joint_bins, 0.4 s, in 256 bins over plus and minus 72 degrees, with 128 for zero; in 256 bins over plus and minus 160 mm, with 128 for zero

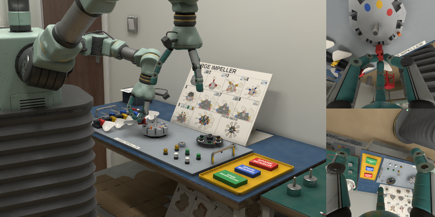R joints -17 132 25 111 -79 93 95, 389 -348 342, 0 0 -100, 0 100 0, 142, tips 0 -82 147, 71 41 147, -71 41 147. L joints 88 29 -98 95 -121 112 -57, 468 156 87, -20 11 -97, 6 -99 -13, 9, tips 0 15 146, 10 -8 145, -8 -5 144. Torso joints 356. Base. Camera -177 -1342 584, 43 86 -27, 89 -45 0

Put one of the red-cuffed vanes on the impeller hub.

128 128 128 128 128 128 128 255 128 128 128 128 128 128 128 128 128 127 127 127 128 127 127 129 0 128 128 128 128 128 128 128 128 128 128 128 128 128
